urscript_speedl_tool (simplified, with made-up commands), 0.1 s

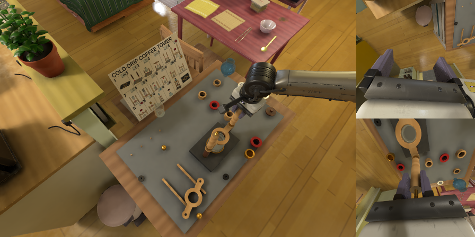R 225 557 311, 0 100 0, -62 0 78, 23. L -525 269 -23, 0 100 0, 97 0 25, 94. Base. Head -15 63. Camera 839, 0 89 45, 100 0 0

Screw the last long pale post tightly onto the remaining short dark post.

right: speedl(in_tool([0.000, 0.004, 0.000, -0.01, 0.00, 1.95]), a=5)
right: rq_move(216)
left: speedl(in_tool([0.000, 0.000, 0.000, 0.00, 0.00, 0.00]), a=5)
left: rq_move(0)
set_base([0.000, 0.000, 0.00])
set_head([0.00, 0.00])
